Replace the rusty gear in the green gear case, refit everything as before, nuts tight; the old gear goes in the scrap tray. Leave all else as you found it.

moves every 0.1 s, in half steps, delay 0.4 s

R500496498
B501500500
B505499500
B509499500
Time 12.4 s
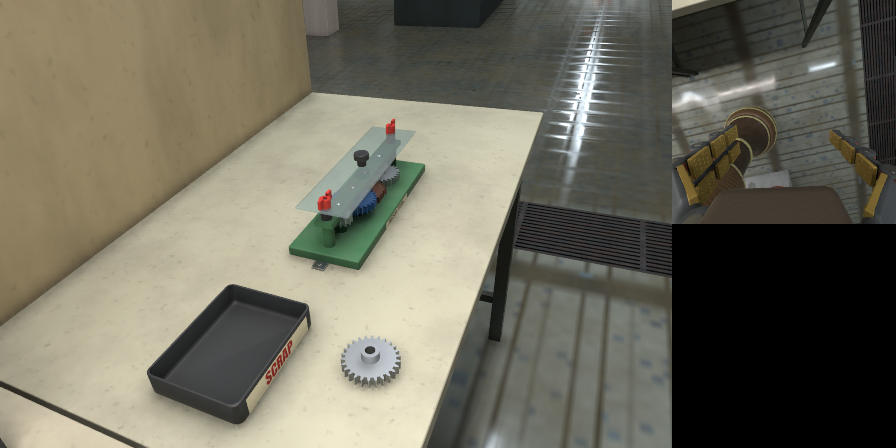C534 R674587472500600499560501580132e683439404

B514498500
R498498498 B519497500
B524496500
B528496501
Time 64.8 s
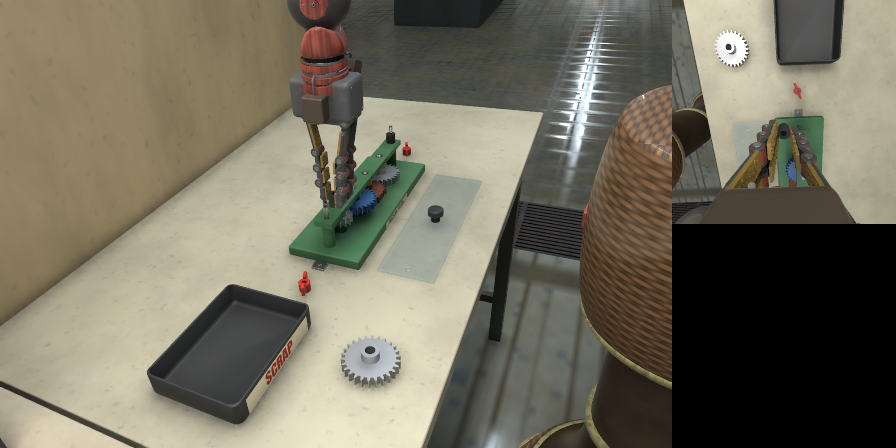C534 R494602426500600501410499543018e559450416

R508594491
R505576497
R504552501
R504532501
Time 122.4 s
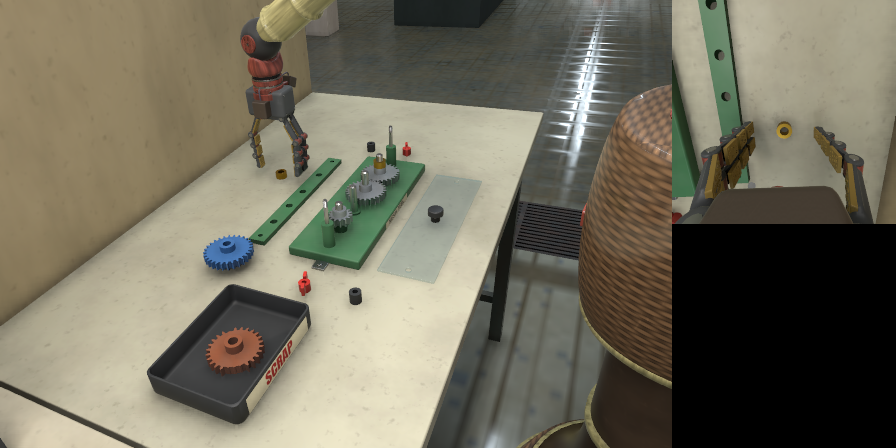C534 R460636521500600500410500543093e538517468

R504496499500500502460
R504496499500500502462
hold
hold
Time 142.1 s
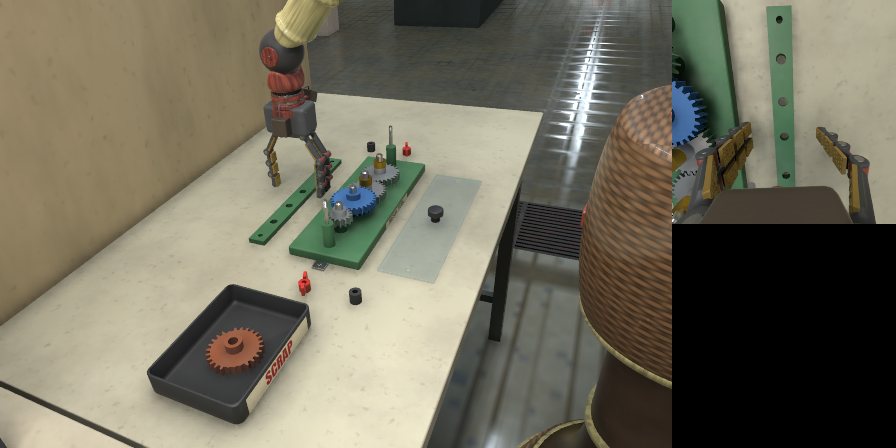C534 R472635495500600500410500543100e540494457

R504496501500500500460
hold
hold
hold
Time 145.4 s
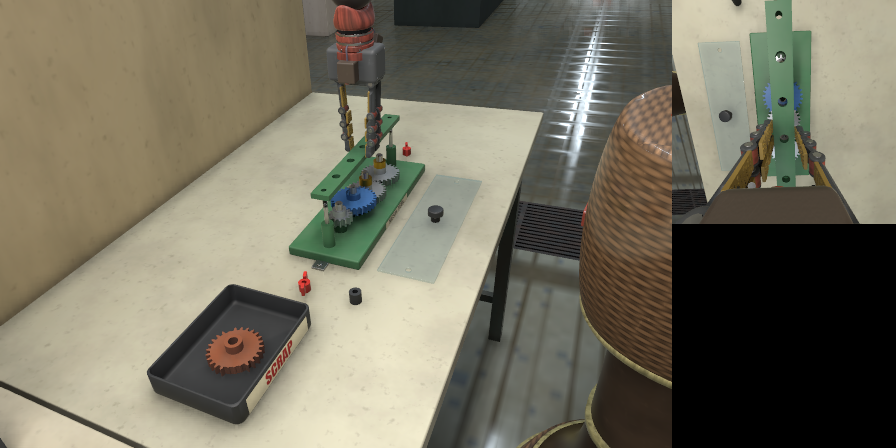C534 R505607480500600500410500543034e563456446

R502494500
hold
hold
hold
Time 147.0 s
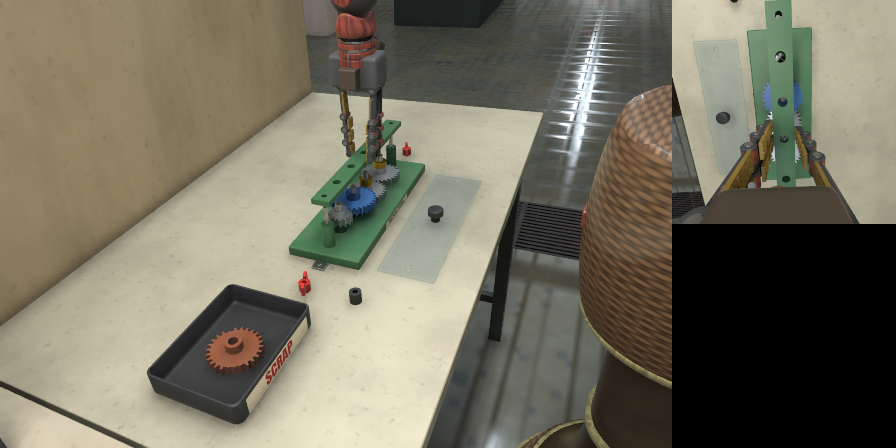C534 R506610480500600500410500544034e562458447

R504496499
R504502499
R504510501
R502512500
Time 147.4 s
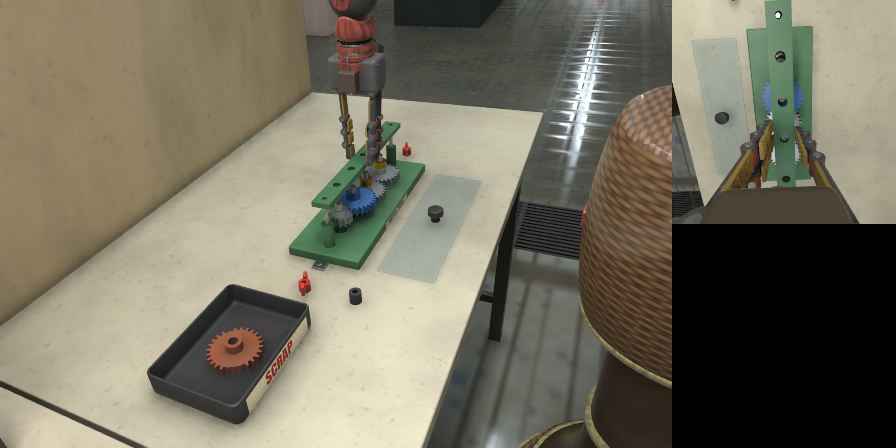C534 R506611480500600500410500544034e561458447

R504506501
hold
hold
hold
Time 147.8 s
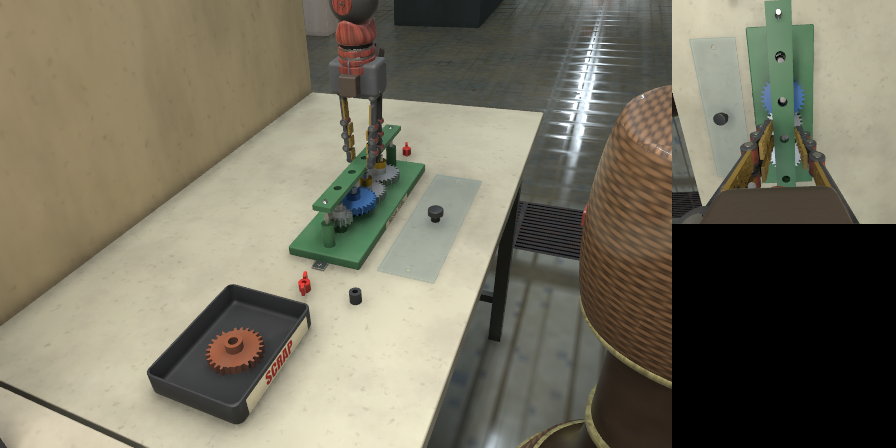C534 R506613480500600500410500544034e561459447

R502504500
R502516500
R502524500
R502520500
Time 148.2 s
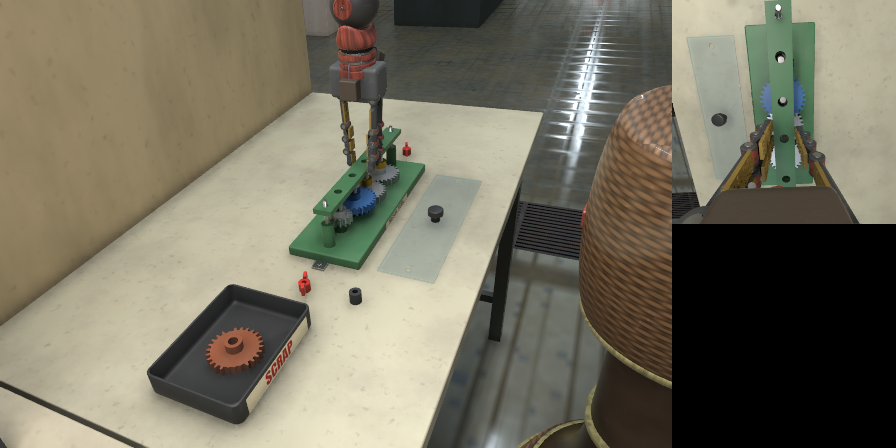C534 R506615480500600500410500544034e560460448

R502512500
R502504500
R502496500
hold
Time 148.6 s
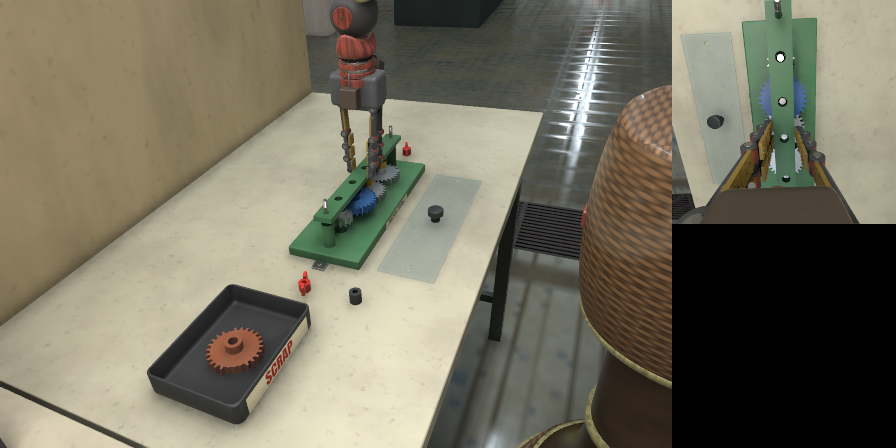C534 R506619480500600500410500544034e558463449

hold
R504500501502498500516
hold
hold
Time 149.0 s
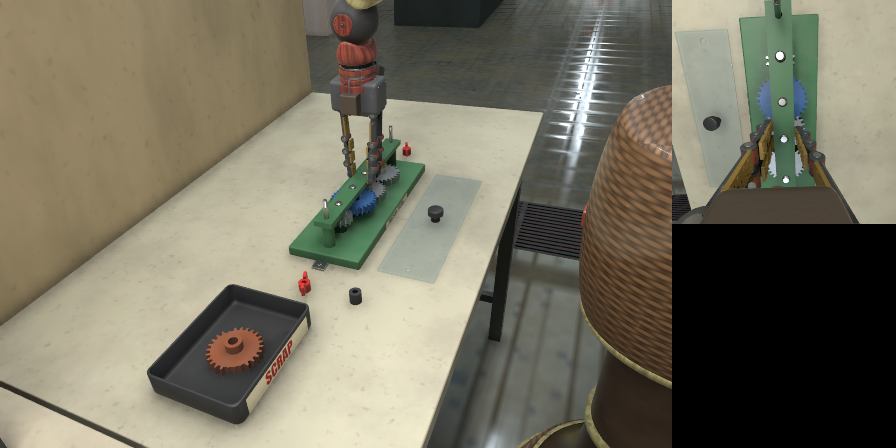C534 R506621480500600500410500544034e557465450

R504500501500500500500
hold
hold
R502496498
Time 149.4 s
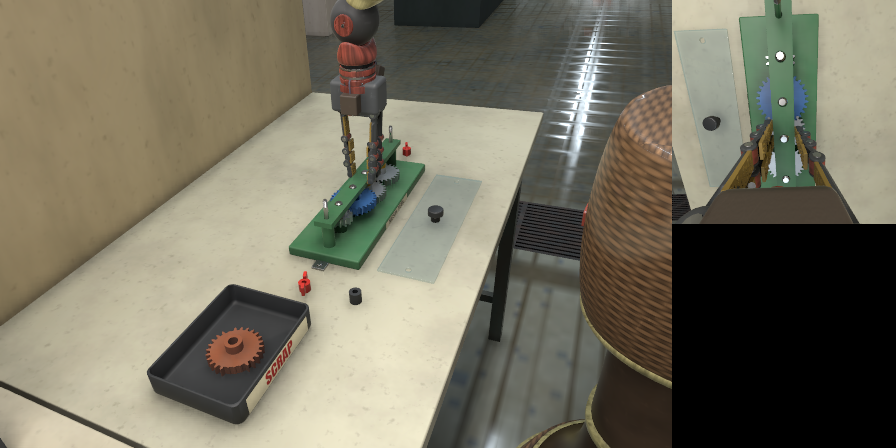C534 R506621480500600500410500543034e557465449

hold
R502486498
R504468501
R504446501
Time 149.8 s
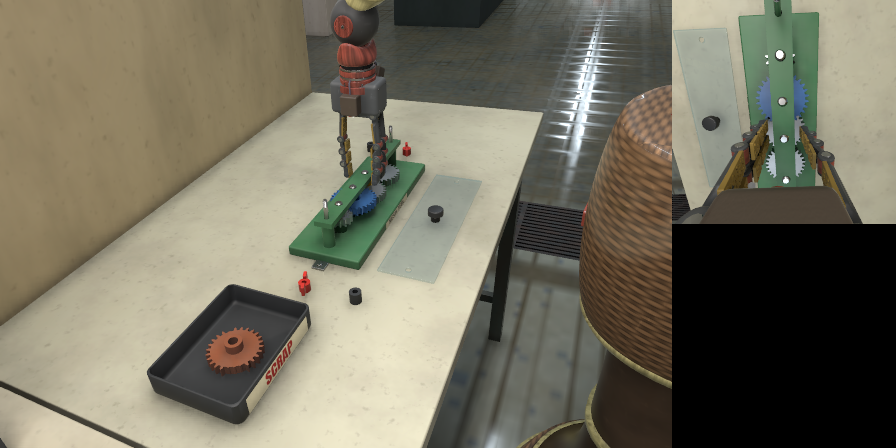C534 R506621481500600500410500544050e557465450

R504428501
R504430509
R504444527
R509464555498500500500
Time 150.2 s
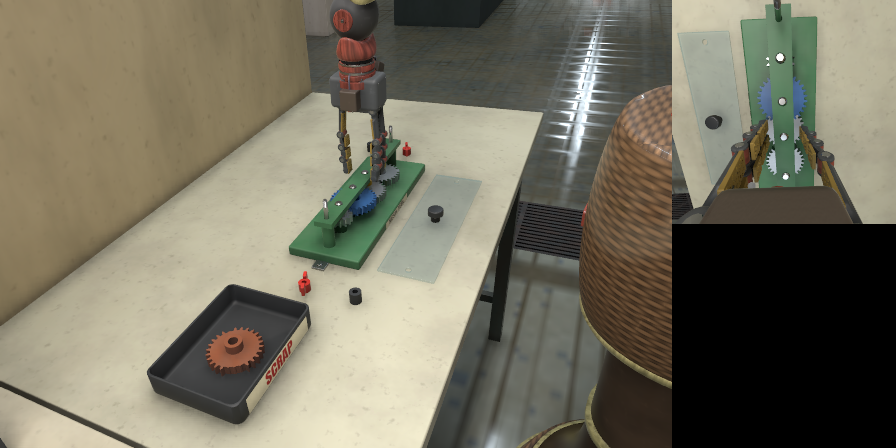C534 R506618480500600501410500543050e558463449

R511476586
R515484605
R516490612
R516492612
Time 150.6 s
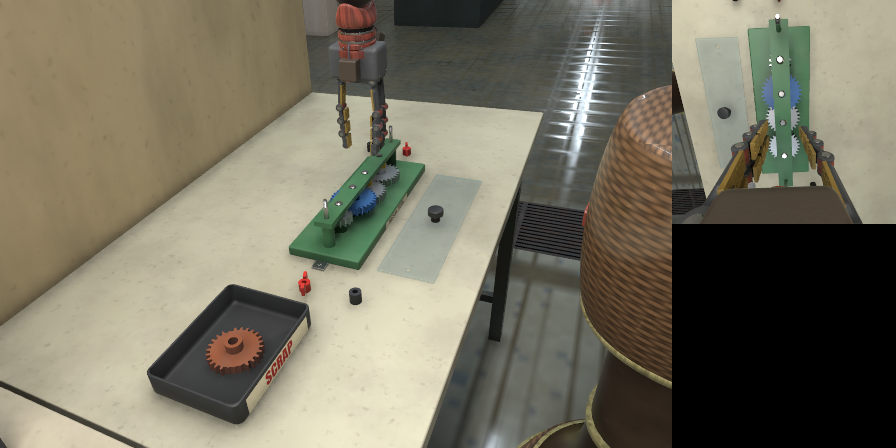C534 R506606482500600501410500543050e563456447

R516496610
R516500612
R514506611
R514520607
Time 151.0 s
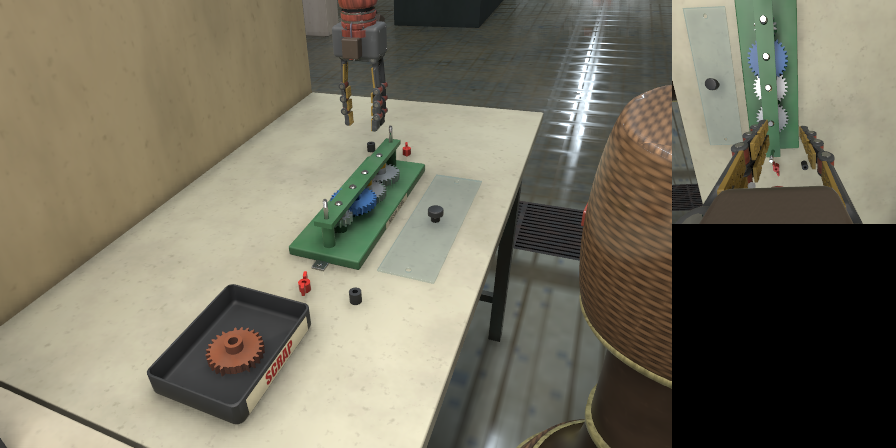C534 R508603505500600499410500543050e566458457

R514536601
R513558586
R508576569
R507586546
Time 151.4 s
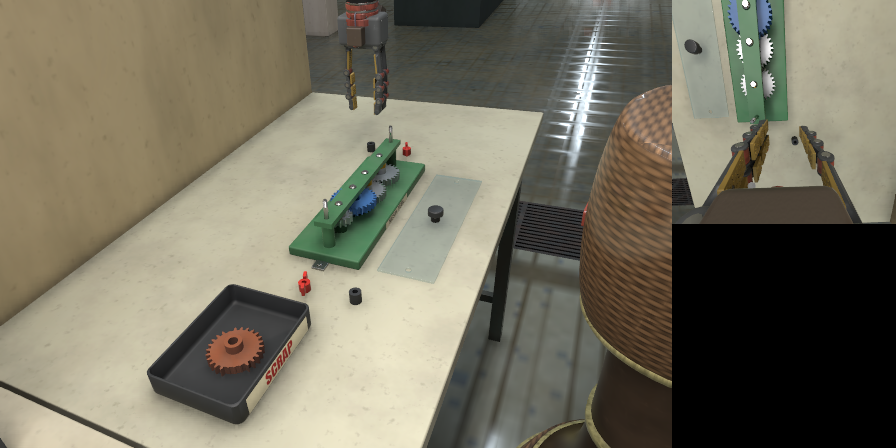C534 R511604527500600499410500543050e567466469

R503582523
R502564509
R500542498
R501522496
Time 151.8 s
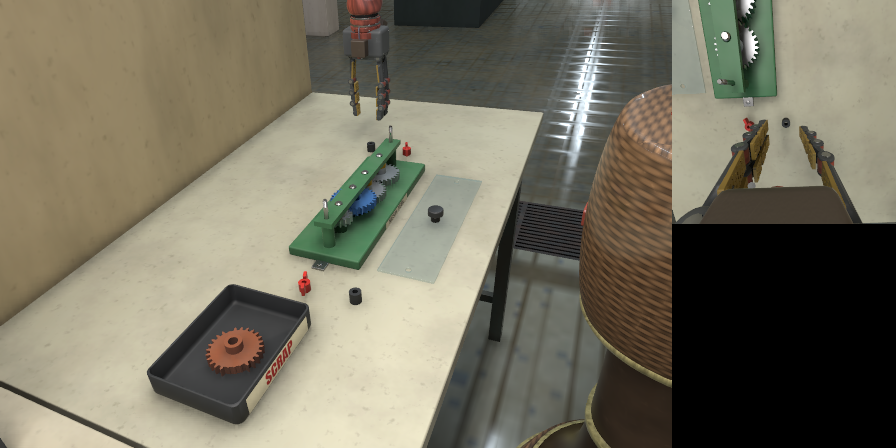C534 R513617545500600498410501543050e566480481

R499512496
hold
R500500498
hold
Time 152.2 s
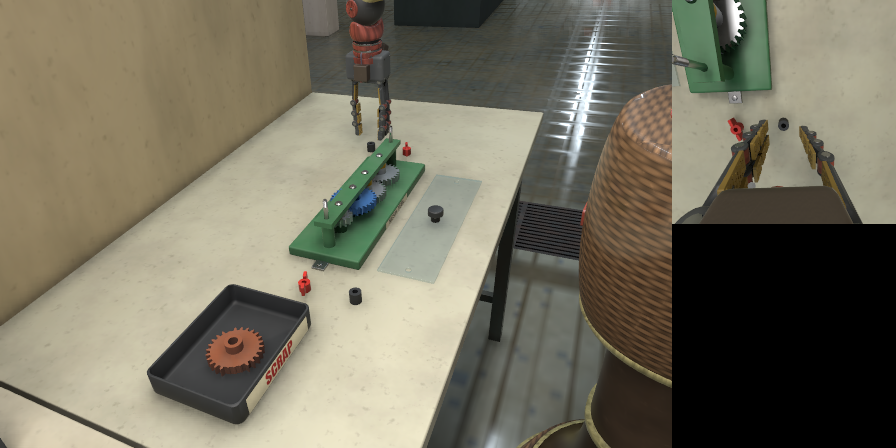C534 R513630547500600499410500543050e564491485

hold
R501496496
hold
R497496493
hold
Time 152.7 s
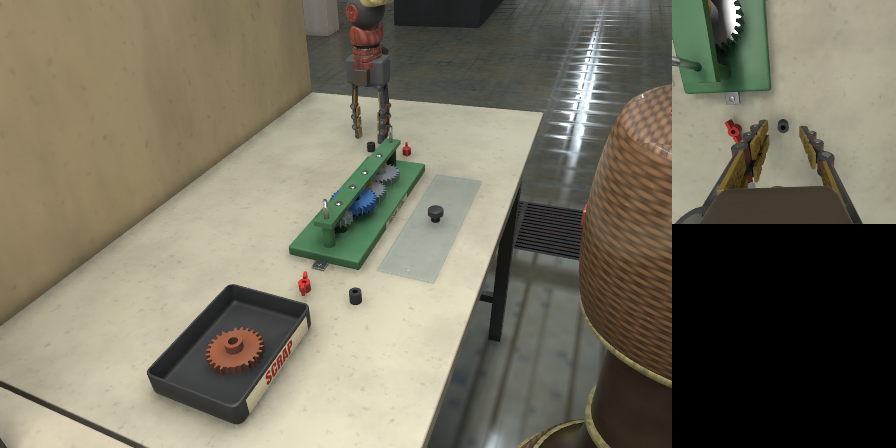C534 R513631547500600500410500543050e564492485

hold
hold
R501508496500500500460
R501520496
R501526494
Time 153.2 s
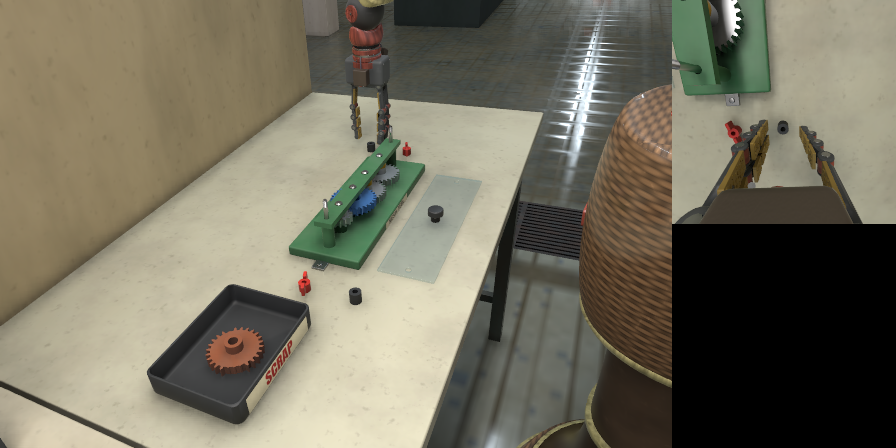C534 R513631546500600500410500543050e564492485

R500522498
R500512498
R502506498
hold
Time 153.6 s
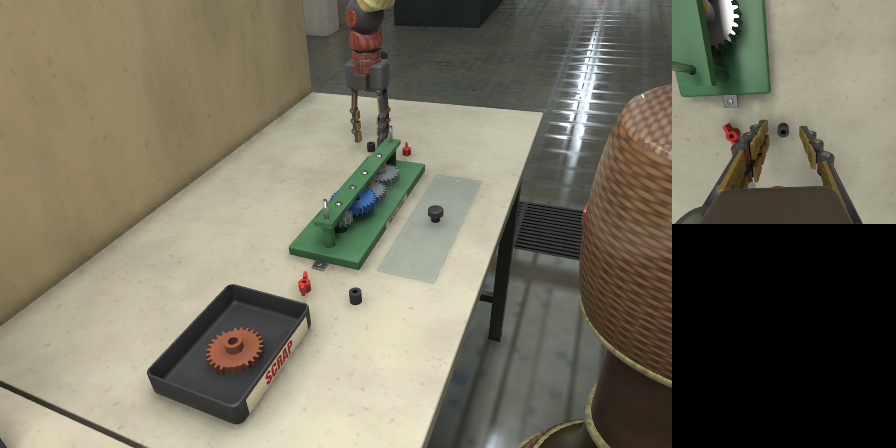C534 R513634546500600499410500543050e563494485

R503498496
R501496496
hold
hold
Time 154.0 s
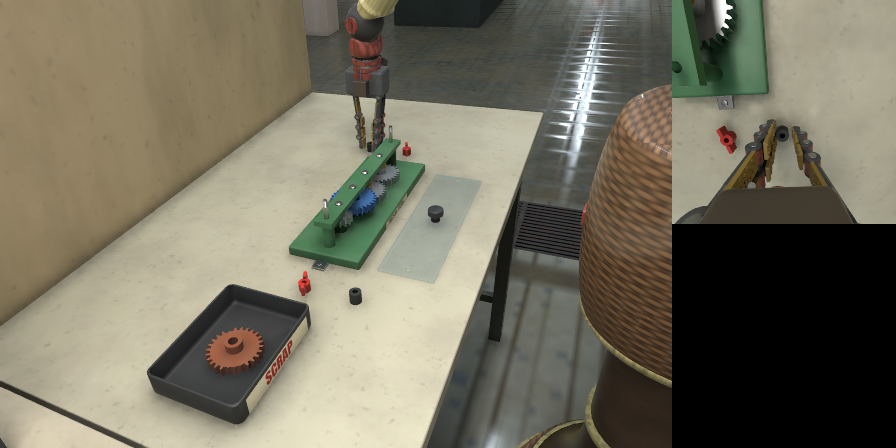C534 R512637546500600500410500543025e563497486

hold
hold
R502492498
R500476498
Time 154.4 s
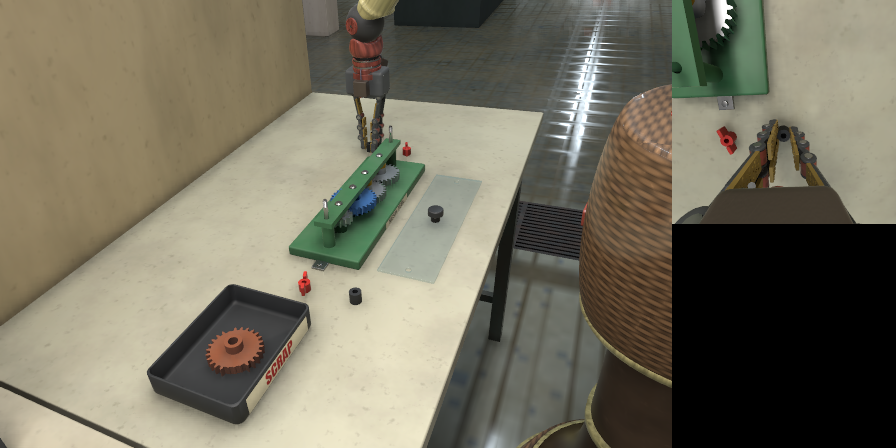C534 R512638546500600500410500543018e563497486

R501452496
R501420494
R504396493
R505384485
R510384473
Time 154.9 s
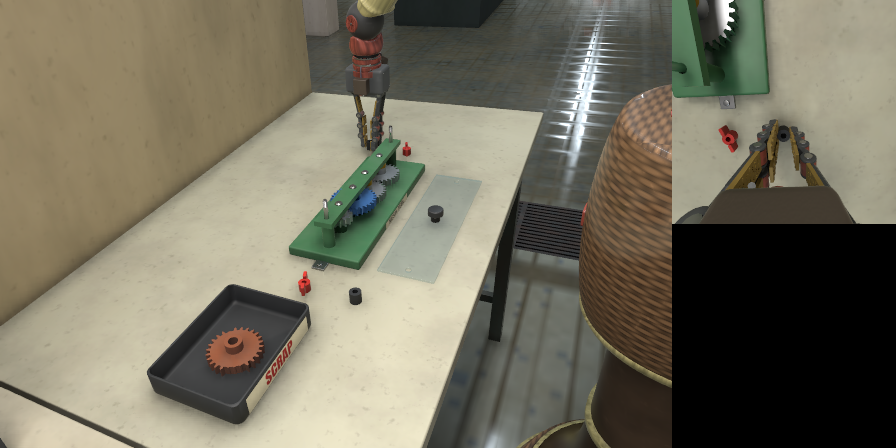C534 R512635546500600500410500543018e563496486

R516394454
R522410433
R531444410
R533476399
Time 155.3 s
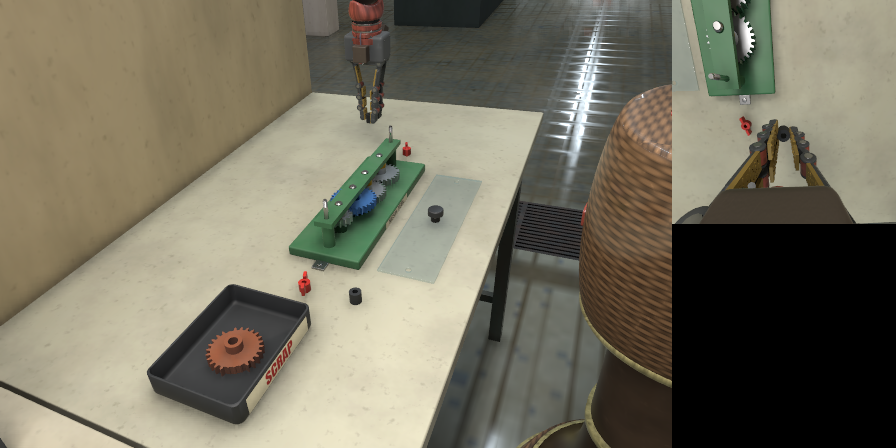C534 R513615544499600500410499543018e566482481

R533506401
R527518420
R517526450
R508526479
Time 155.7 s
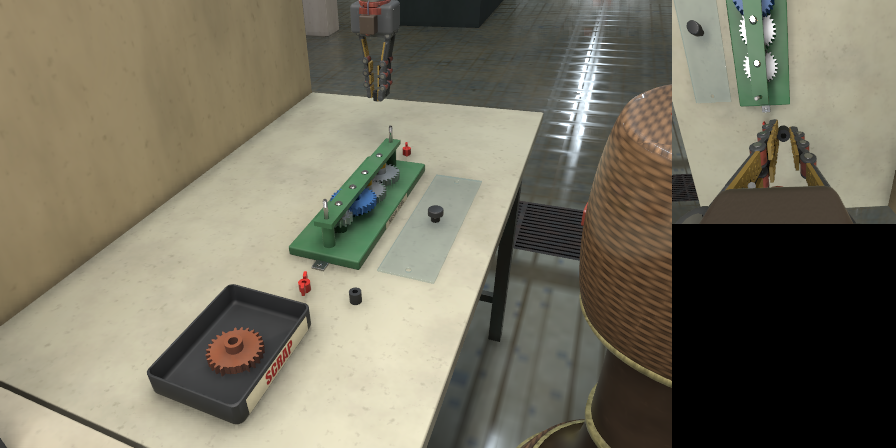C534 R518600530499600500410499543018e572464471

R503518495
R502510498
hold
hold
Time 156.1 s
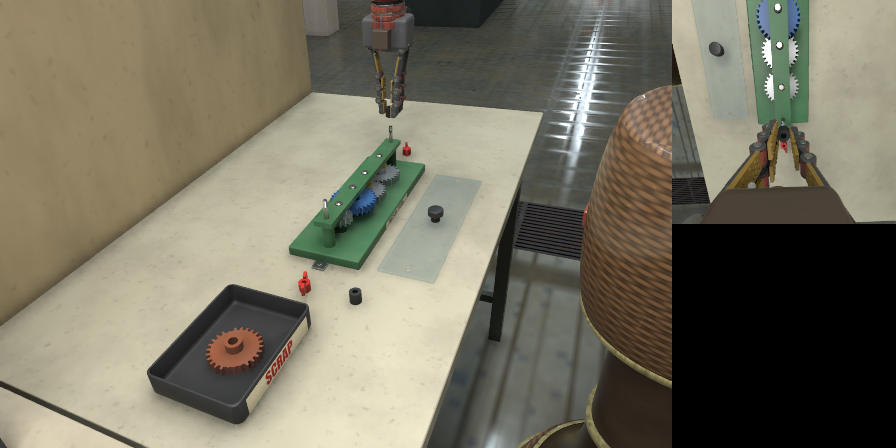C534 R522604516500600500410500543018e573458464

hold
hold
R502498500
hold
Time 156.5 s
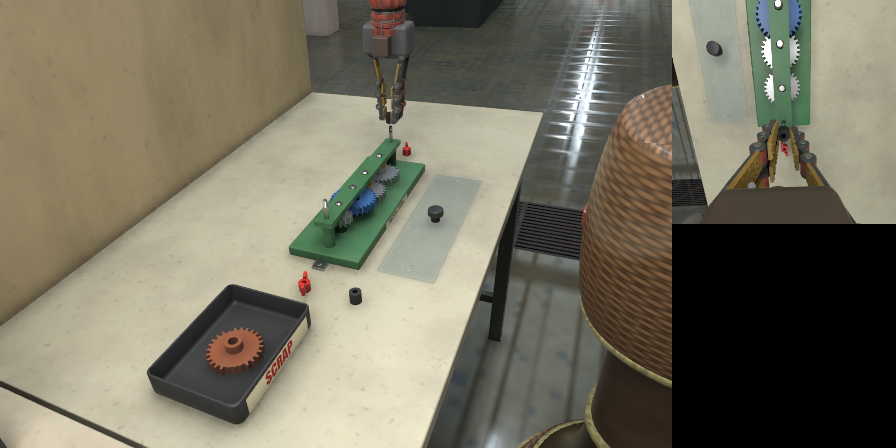C534 R522607516500600500410500543018e572460465

R502498500
R504498503
hold
hold
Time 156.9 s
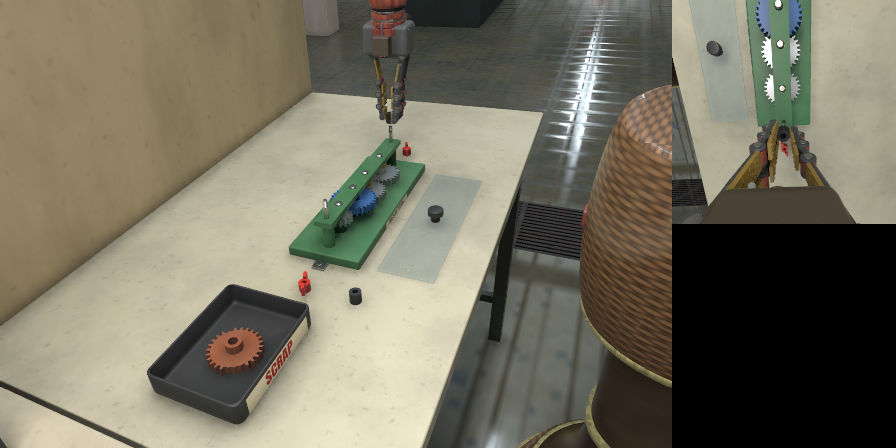C534 R523607516500600500410500543018e572460465

hold
R501500496
R499502494
R499504494
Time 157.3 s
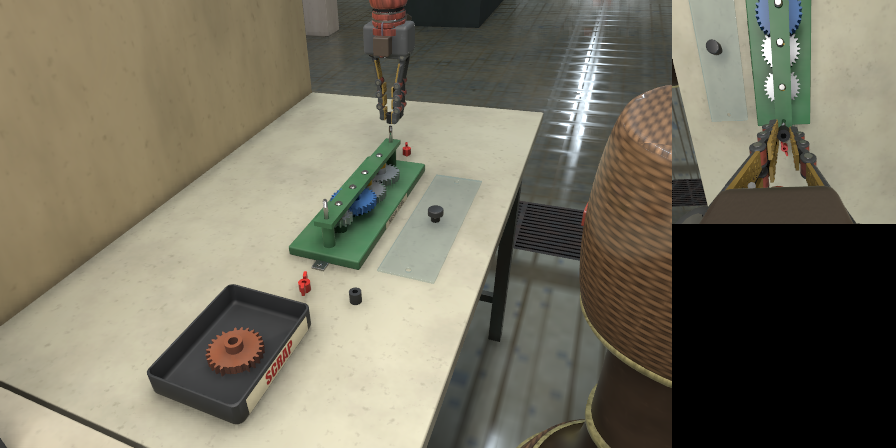C534 R523607516500600500410500543018e573460465

R500504498
R502508498
R502510498
R502506498
hold
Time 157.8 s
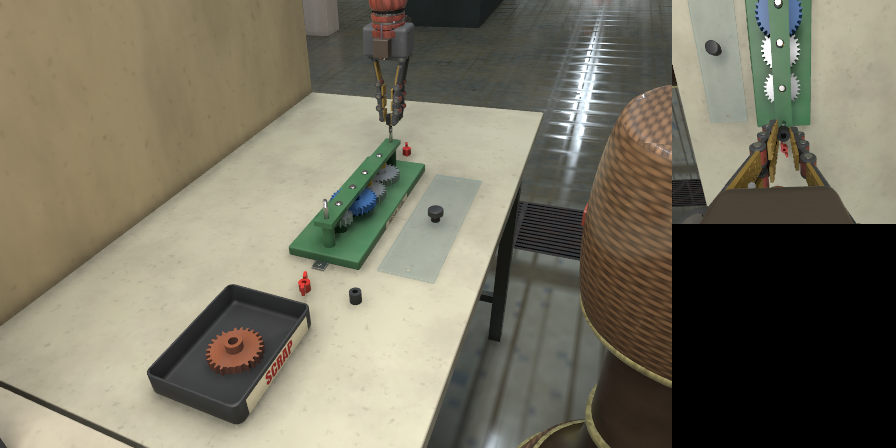C534 R522608516500600500410500543018e572461465

hold
hold
hold
hold
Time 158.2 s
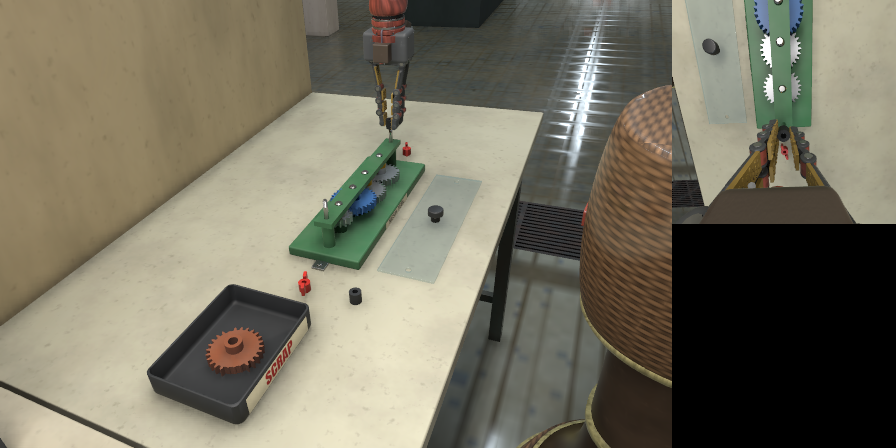C534 R522610516500600500410500543018e571462466

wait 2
R500504498
R501510496502498500500
R502514498
R502512498
R502506498
Re487508512
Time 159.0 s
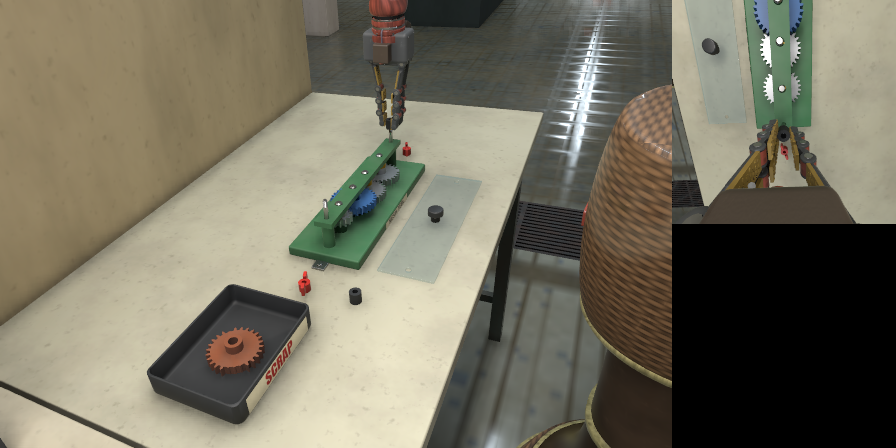C534 R522611516500600500410500543018e571462466

hold
hold
R502514498500500500533
R502528498
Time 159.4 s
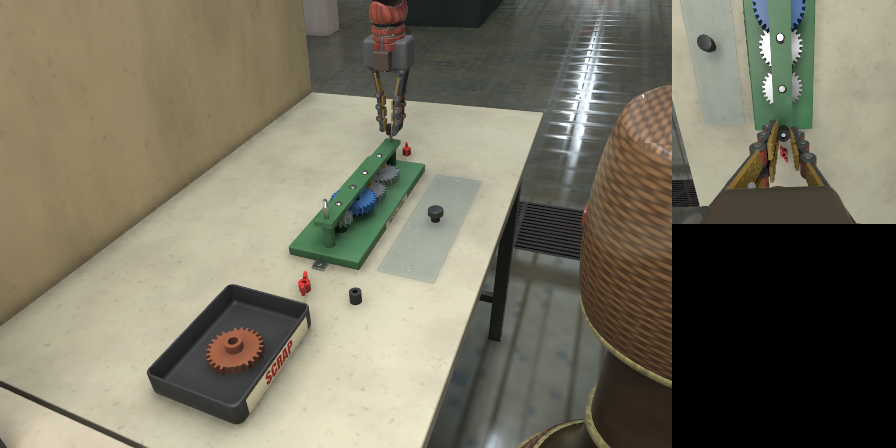C534 R522614515500600500410500543018e570464466

R502524498
hold
hold
hold
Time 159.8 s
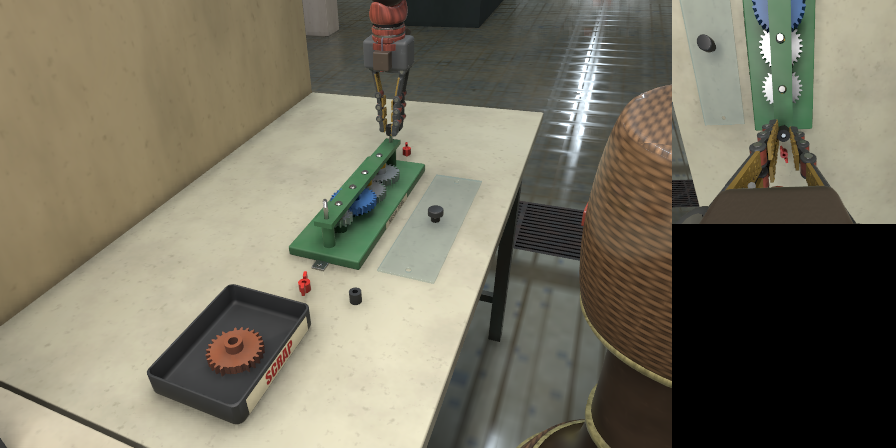C534 R522614515500600500410500543018e570464467

R502498498
hold
hold
R500492500
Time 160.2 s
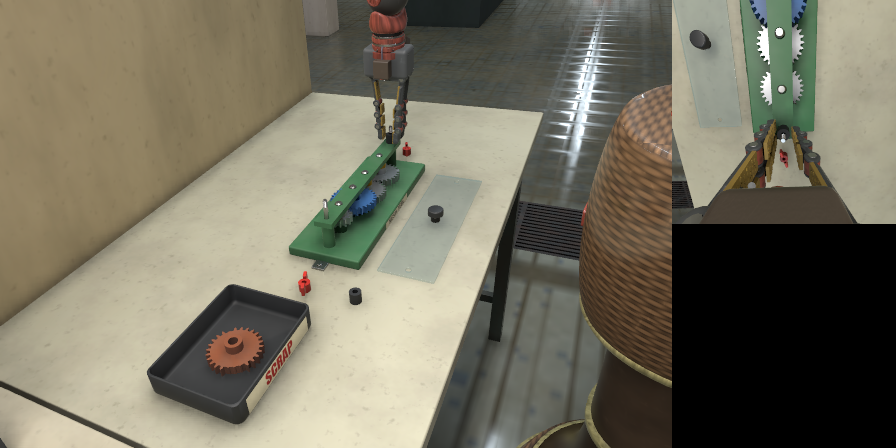C534 R522618515500600500410500543029e569466468

R502476498
R502458498
R503444496
R500442490
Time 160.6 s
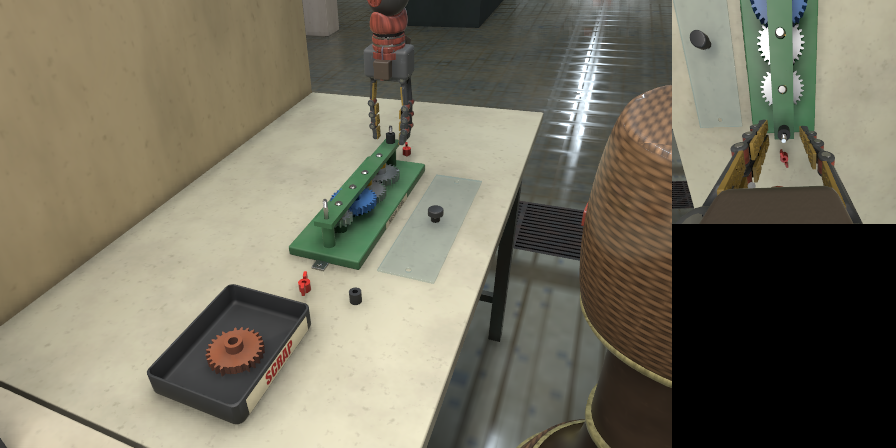C534 R522618515500600500410500543051e569466468

R493450464
R485464434
R481478406
R477484393
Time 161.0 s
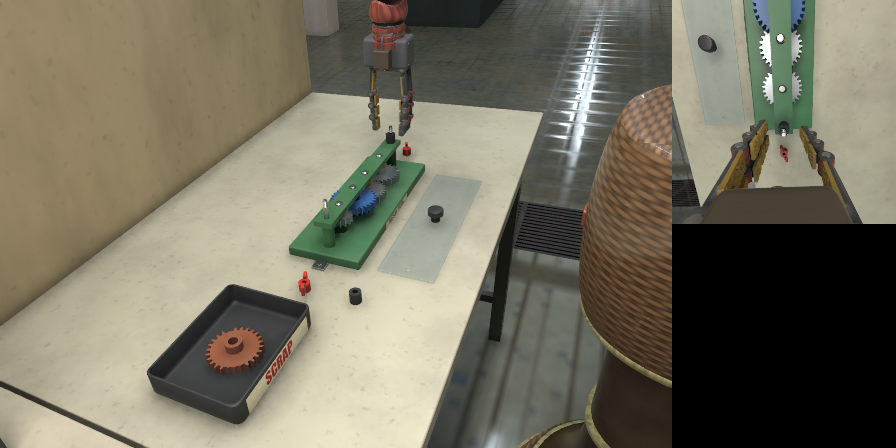C534 R522612515500600501410500543051e571462466

R477492387
R476494389
R478498389
R478498389
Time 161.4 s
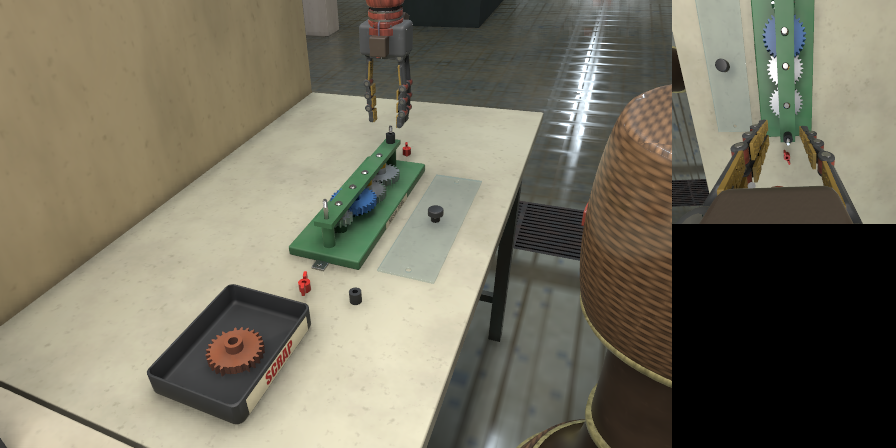C534 R520604504500600501410499543051e572455457

R478498389
R478496389
R478496389
R478498389
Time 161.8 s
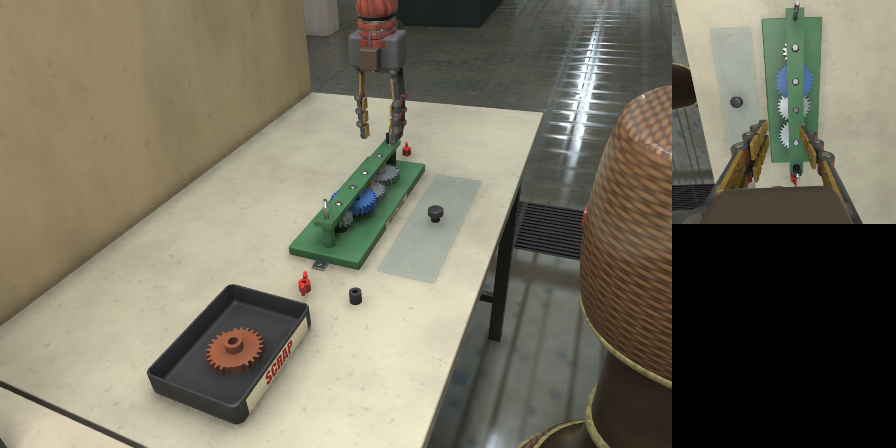C534 R515603481500600501410500543051e569451445

R478498389
R478500389
R478504389
R478510391
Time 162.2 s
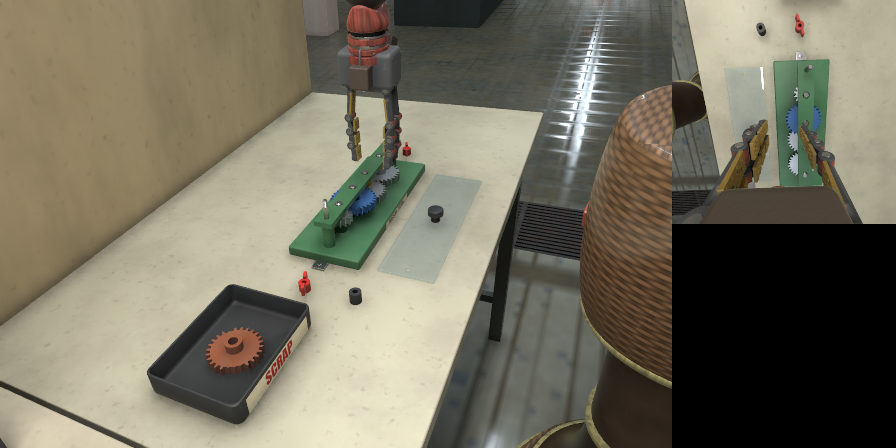C534 R510603461500600502410500543051e566449433

R479526395
R482544402496500501500
R486568419
R486582438
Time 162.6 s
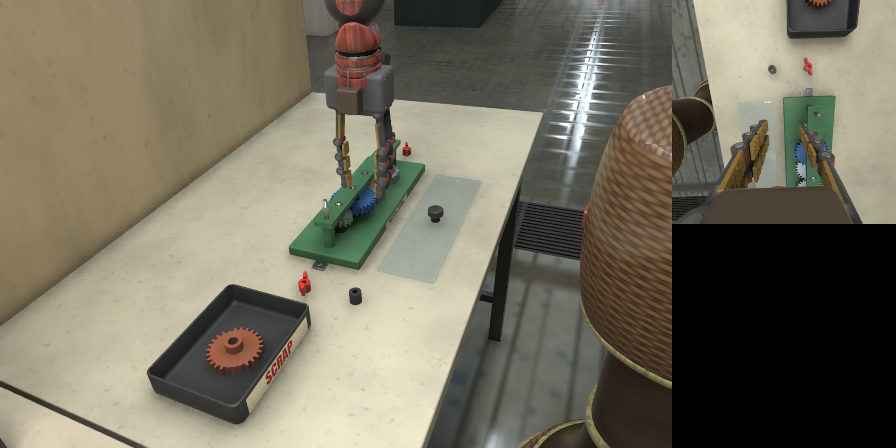C534 R505604436500600502410500543051e563448421

R494588462
R498578481
R501556496
R504534501
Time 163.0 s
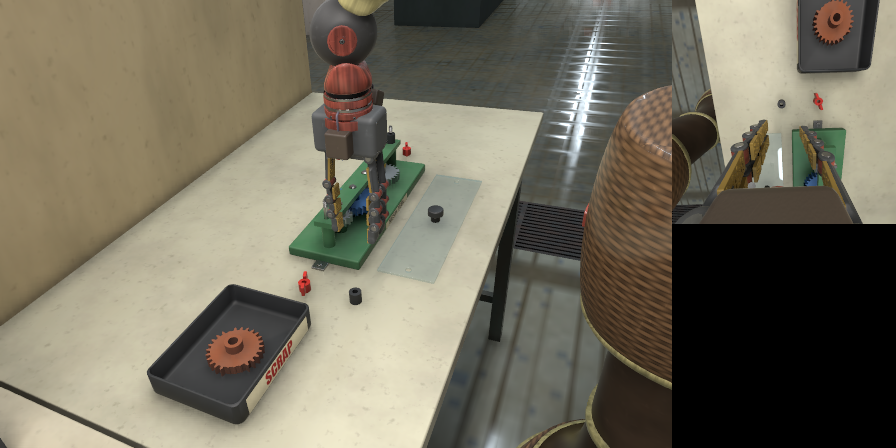C534 R500612416500600501410500543051e556454412

R502516500
R502508500
R502504500
hold
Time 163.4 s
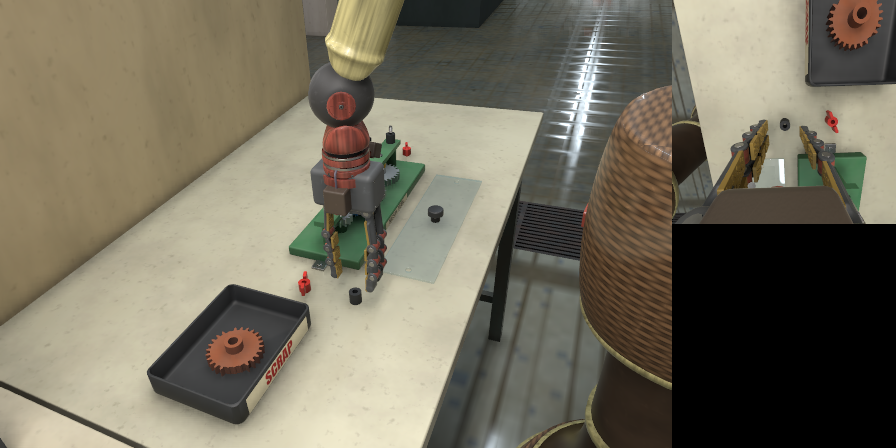C534 R499629411501600500410501543051e547466409

hold
hold
hold
hold
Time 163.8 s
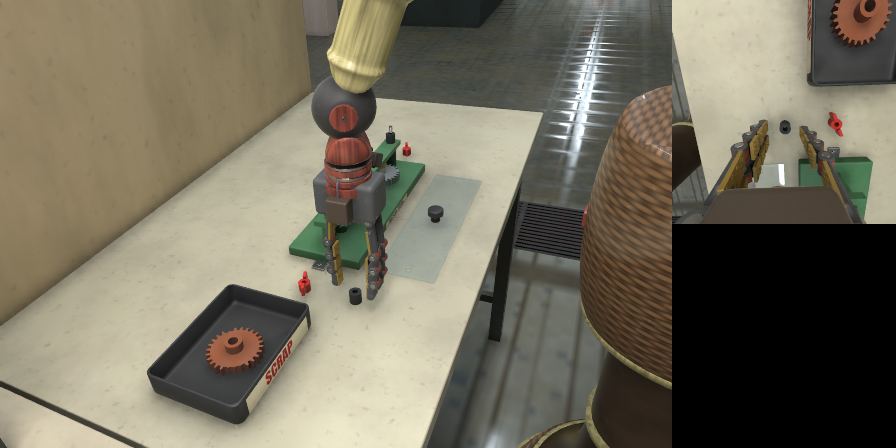C534 R499632411500600500410500543051e546468409

hold
R504496501
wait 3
R502508502500502500460
R500518502
R502522502
R500518502
R502512500
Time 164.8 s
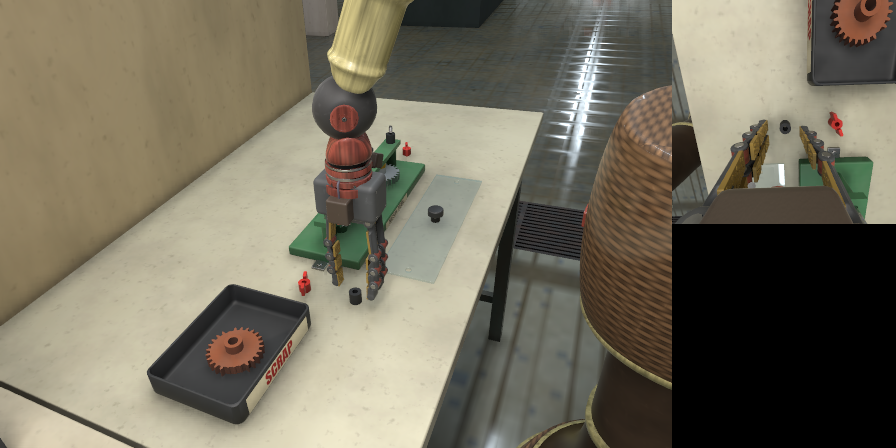C534 R499632411500600500410500543051e546468409

R502506500
hold
hold
hold
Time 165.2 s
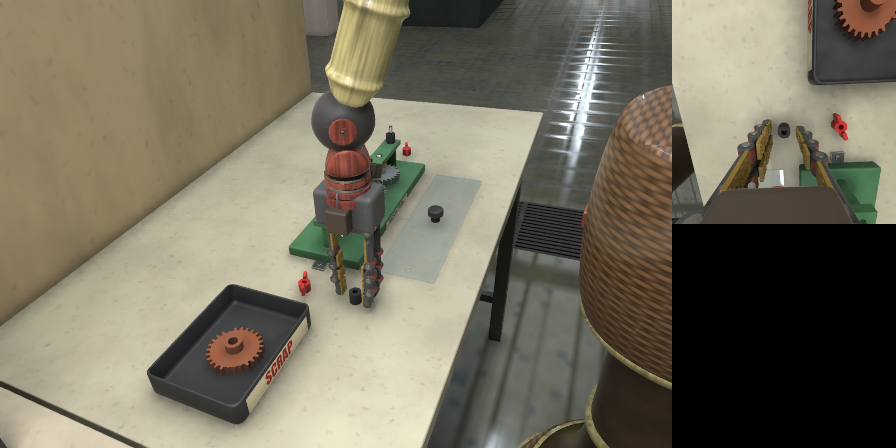C534 R499637411501600500410500544035e543472410

hold
hold
hold
hold
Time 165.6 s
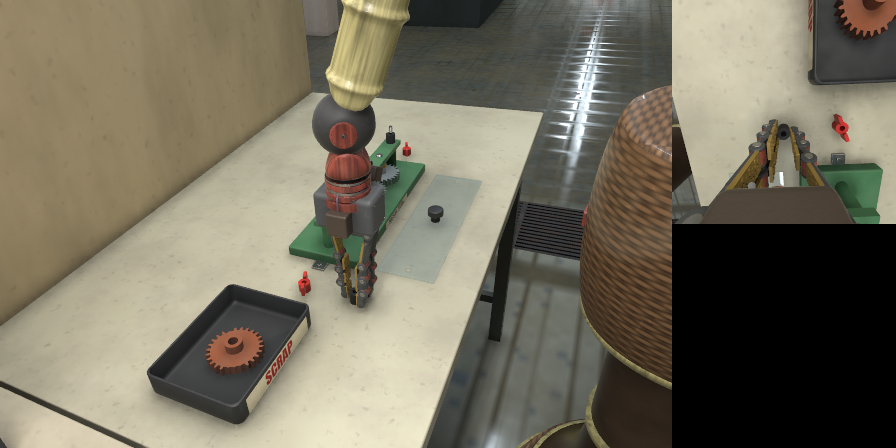C534 R499637411500600500410500544018e543473410

R504492501
R504474501
R502450500
R500418502
R500396508
R496384518
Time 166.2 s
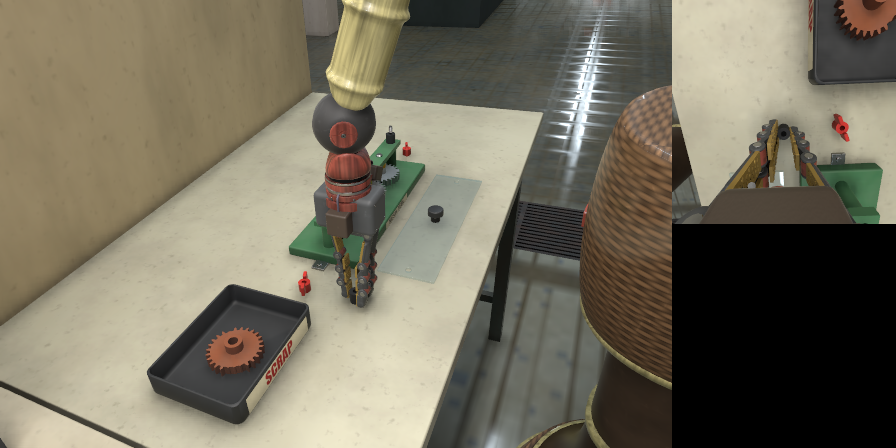C534 R499637411500600500410500544018e543472410

R493384531
R485396552
R478416575
R472450596
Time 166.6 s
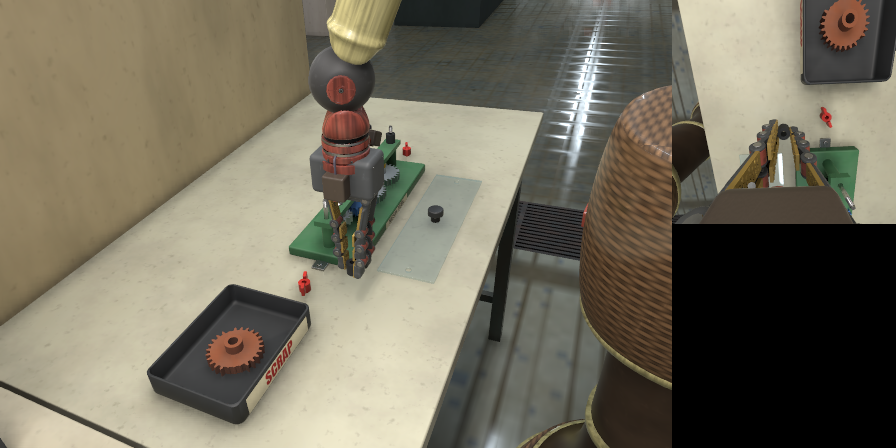C534 R498620412499600500410499543018e550462410

R469480608
R471504602
R476516585
R487524552
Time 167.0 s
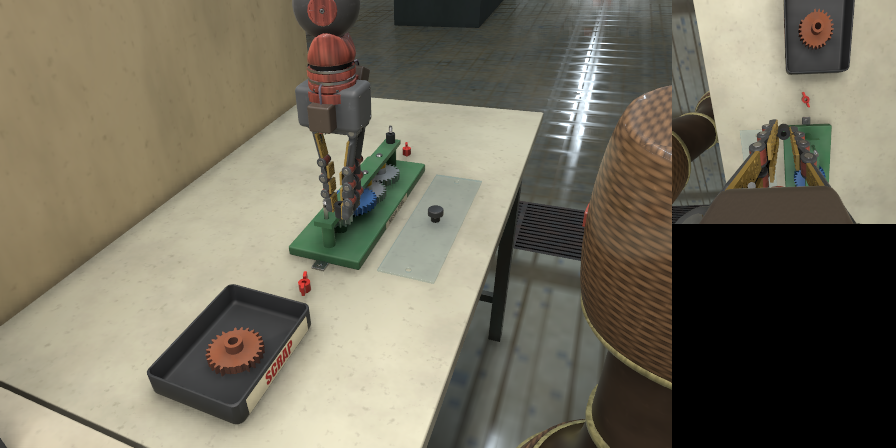C534 R495601424500600499410500543018e560450414

R497524524
R503518505
R504510501
hold
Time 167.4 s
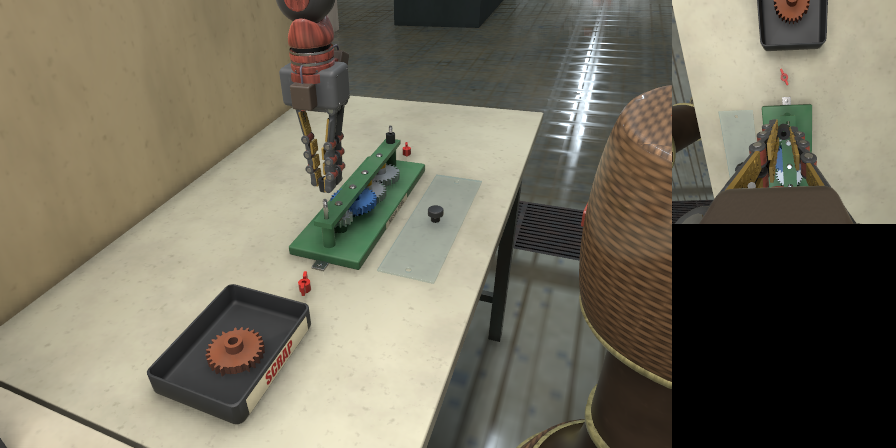C534 R489603443501600499410501544018e557454425

hold
hold
hold
R502500500
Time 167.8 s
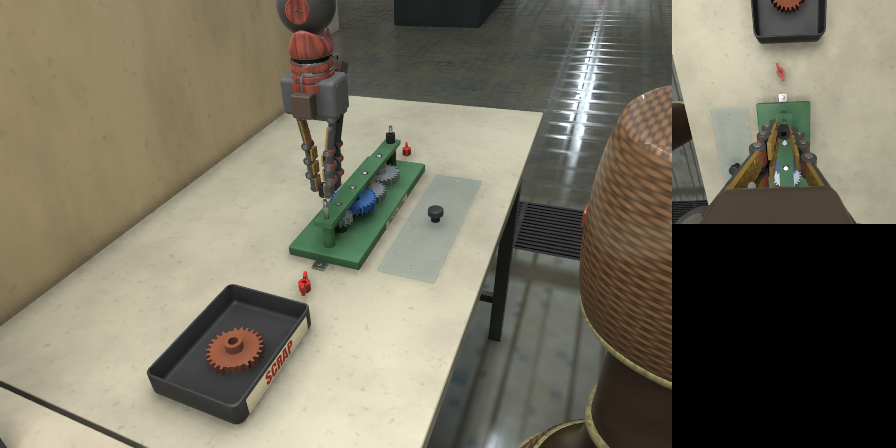C534 R488607444500600500410500543018e554457427

R502504500
R504506501
R504506501
R504508501
R502510500
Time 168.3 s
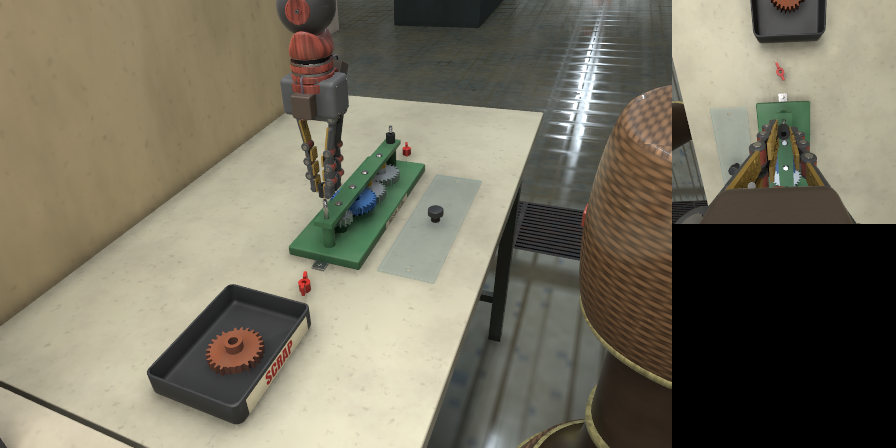C534 R488607445500600500410500544018e554457427

hold
R502508500
hold
hold
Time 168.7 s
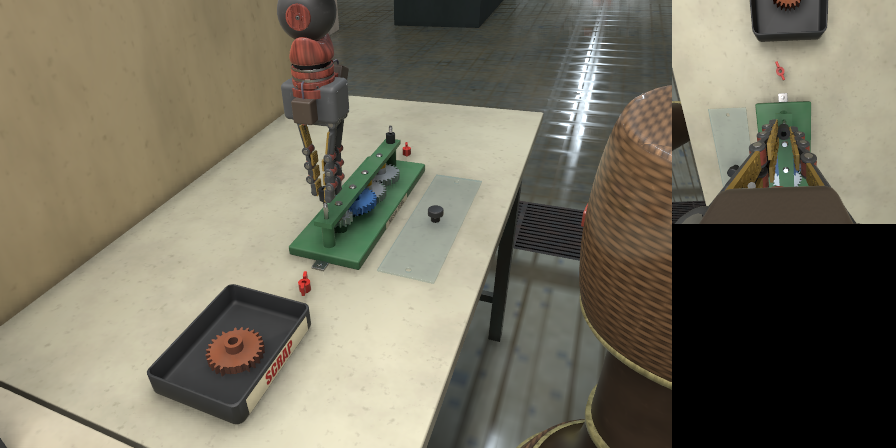C534 R488609445500600500410500543018e553458427

R502500498502500500500
R500494498
hold
hold
